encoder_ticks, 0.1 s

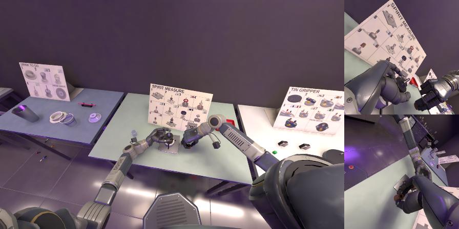R joints 70 45 -95 95 79 -72 -66, 388 -156 91, 0 1 -100, 5 100 1, 12, tips 15 32 124, 24 59 125, 6 58 125, -10 43 56, -22 42 51. L joints 33 15 -55 57 122 -54 -31, 464 -44 110, -21 -98 0, -98 21 0, 34, tips 16 -12 124, 15 -79 125, 6 -43 71, -10 -40 61, -22 -40 55. Torso joints 723. Base. Head -9 50. Camera 108 -13 730, 64 -10 -76, -15 -99 0
2846,2563,968,3128,2942,1225,1299,12,15,32,124,24,59,125,6,58,125,-10,43,56,-22,42,51,2429,2213,1427,2691,3438,1429,1700,34,16,-12,124,15,-79,125,6,-43,71,-10,-40,61,-22,-40,55,723,0,0,2048,1949,2614

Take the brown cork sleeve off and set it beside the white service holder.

2843,2533,936,3050,2941,1253,1201,0,17,56,115,21,49,121,5,45,118,-11,42,56,-22,42,51,2334,2333,1425,2565,3505,1321,1694,34,15,-13,124,15,-80,125,6,-44,73,-10,-40,65,-22,-40,59,723,0,0,2048,1948,2614
